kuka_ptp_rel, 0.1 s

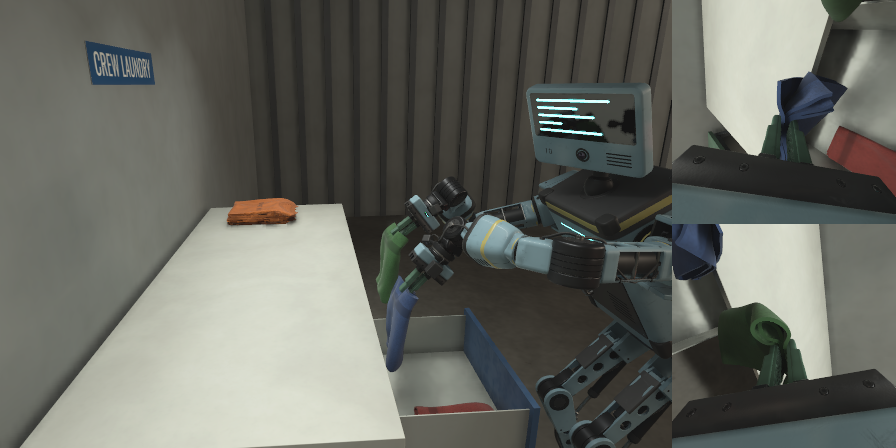R joints 99 19 -44 101 25 -97 -44, 668 -122 1045, 80 2 -60, 60 0 80, 10. L joints 130 23 -98 90 58 -71 -15, 678 86 956, 67 0 -74, -74 0 -67, 10. Torso joints 354. Base. Camera 911 1191 1489, -4 -95 -29, -100 5 -2

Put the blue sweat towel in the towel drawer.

R: GRIP(5.5)
L: PTP_REL {A1 -1.18, A2 -0.45, A3 -0.16, A4 -1.12, A5 -0.10, A6 0.60, A7 -0.39}
L: GRIP(5.1)
